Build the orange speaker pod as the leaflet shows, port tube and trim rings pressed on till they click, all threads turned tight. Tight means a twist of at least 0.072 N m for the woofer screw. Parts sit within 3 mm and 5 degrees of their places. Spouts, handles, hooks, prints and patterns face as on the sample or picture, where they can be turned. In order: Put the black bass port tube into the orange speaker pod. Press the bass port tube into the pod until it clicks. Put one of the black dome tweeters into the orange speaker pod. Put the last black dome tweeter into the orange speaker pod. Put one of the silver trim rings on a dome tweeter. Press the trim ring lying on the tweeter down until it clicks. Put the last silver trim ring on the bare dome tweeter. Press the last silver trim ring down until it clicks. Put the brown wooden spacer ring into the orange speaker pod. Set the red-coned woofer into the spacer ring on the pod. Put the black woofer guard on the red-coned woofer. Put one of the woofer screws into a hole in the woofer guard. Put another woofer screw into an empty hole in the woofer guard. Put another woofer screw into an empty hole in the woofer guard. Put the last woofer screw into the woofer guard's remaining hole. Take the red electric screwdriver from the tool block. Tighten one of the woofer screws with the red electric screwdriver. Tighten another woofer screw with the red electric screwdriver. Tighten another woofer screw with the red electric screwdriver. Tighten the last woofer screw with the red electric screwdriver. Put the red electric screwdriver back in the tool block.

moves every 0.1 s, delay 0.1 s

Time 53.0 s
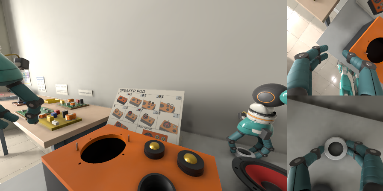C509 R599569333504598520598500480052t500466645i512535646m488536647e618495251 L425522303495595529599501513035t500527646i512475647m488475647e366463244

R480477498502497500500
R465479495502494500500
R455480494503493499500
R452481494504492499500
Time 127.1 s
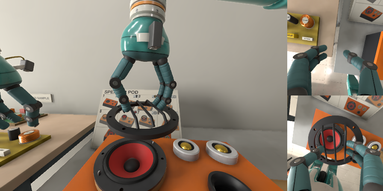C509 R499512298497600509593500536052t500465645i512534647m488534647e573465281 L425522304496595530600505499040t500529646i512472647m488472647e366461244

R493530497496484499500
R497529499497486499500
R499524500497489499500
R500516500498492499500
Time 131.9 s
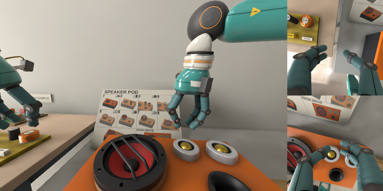C509 R532529315496598518599501517020t500481645i512519646m488519647e599475271 L425522304496595530600505499040t500529646i512472647m488472647e366461244

R547512516505517502500t500501500i500499500m500499500
R548512513504517502500t500502500i500498500m500498500
R548513511503518502500t500499502i500500501m500500501
R549512509502518502500t500501500i500499500m500498500
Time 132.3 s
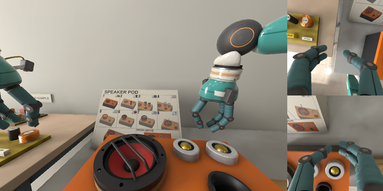C509 R553534321498597525600504491015t500484645i512516646m488516646e611477262 L425522304496595530600505499040t500529646i512472647m488472647e366461244

R549512505501518502500t500499500m500500501
R549512502500518502500t500499500
R549513499498518502500
R550512497497518502500
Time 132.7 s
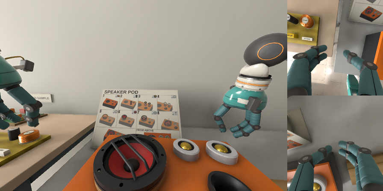C509 R574540323502597526593507465015t500483645i512516646m488516647e620479252 L425522304496595530600505499040t500529646i512472647m488472647e366461244

R549512494497518503500m500500499
R548512492496517503500
R548512489495517503500
R548511488494517503500
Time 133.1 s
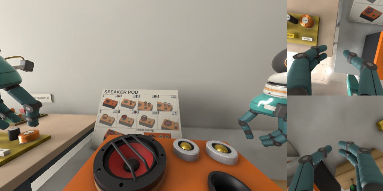C509 R595545320504598519580508441016t500483645i512516646m488516646e627479244 L425522304496595530600505499040t500529646i512472647m488472647e366461244

R548511487494517503500
R548512486494517503500
R548512486494517503500
R546511487494516503500
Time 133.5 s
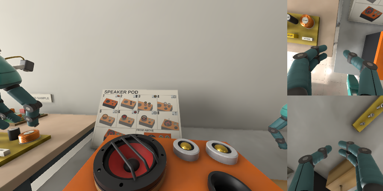C509 R616550314503600509562505422016t500483645i512516646m488516646e630479237 L425522304496595530600505499040t500529646i512472647m488472647e366461244

R544510487494515502500
R537509489496513502500
R527507492497509501500
R516504495498505500500
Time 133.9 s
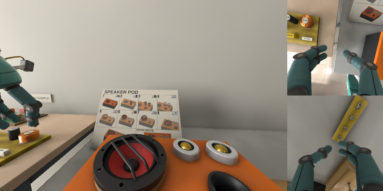C509 R634554308500600501544501410016t500483645i512516646m488516646e631480234 L425522304496595530600505499040t500529646i512472647m488472647e366461244

R506501498499502500500
R501500500
hold
R500500500500500500500
R499503500
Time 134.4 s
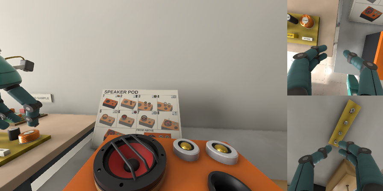C509 R637555307500600500541500409016t500483645i512516646m488516646e631480234 L425522304496595530600505499040t500529646i512472647m488472647e366461244

R499509500
R499513500
R499513500500501500500
R499511500
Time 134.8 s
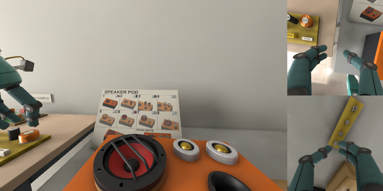C509 R636559307500600500541500409016t500483645i512516646m488516646e631482235 L425522304496595530600505499040t500529646i512472647m488472647e366461244

R500510500e499501503
R501507500
R500503501
hold
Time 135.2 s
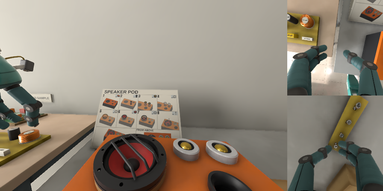C509 R636562307500600500541500409016t500483645i512516646m488516646e631483236 L425522304496595530600505499040t500529646i512472647m488472647e366461244

R500500500
Rt500505500i500496500m500496500
hold
Rm500496500
Rt500501500i500500501m500499500
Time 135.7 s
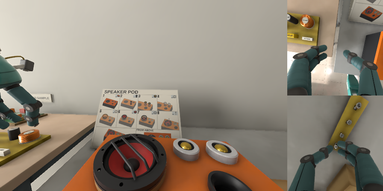C509 R636562308500600500541500409009t500487645i512513646m488513646e631483236 L425522304496595530600505499040t500529646i512472647m488472647e366461244

Rt500502499i500499500m500499500
Rt500501500i500499500
Rt500502499
Rm500499500
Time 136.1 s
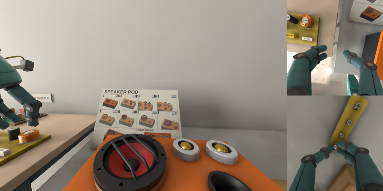C509 R636562308500600500541500409006t500489645i512512647m488512646e631483236 L425522304496595530600505499040t500529646i512472647m488472647e366461244

Rt500500501i500498500m500498500
Rt500501500m500499500
hold
Rt500502499i500498499m500499499
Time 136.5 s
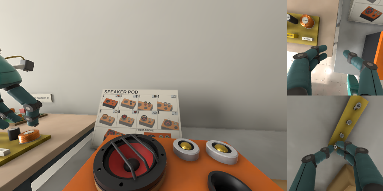C509 R636562307500600500541500409004t500489645i512511647m488511646e631483236 L425522304496595530600505499040t500529646i512472647m488472647e366461244

hold
Rm500499500
R500499500
R500496500i500499500
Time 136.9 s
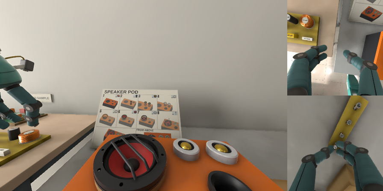C509 R636562307500600500541500409003t500490645i512511646m488510646e631483236 L425522304496595530600505499040t500529646i512472647m488472647e366461244

R500494500
hold
hold
hold
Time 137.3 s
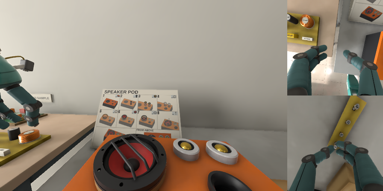C509 R636561307500600500541500409003t500490645i512511647m488510646e631482235 L425522304496595530600505499040t500529646i512472647m488472647e366461244

R500503500500499500500
R500505500
R500504500t500501500i500499500
Rt500499500i500501500m500501500
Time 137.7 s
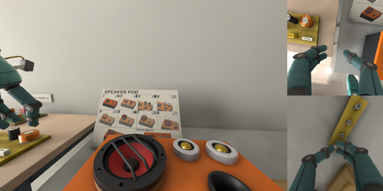C509 R636562307500600500541500409003t500490645i512511647m488510646e631483236 L425522304496595530600505499040t500529646i512472647m488472647e366461244

Rt500497500i500502500m500503500
Rt500496500i500504500m500504500
Rt500496500i500504500m500504500
Rt500496500m500504500
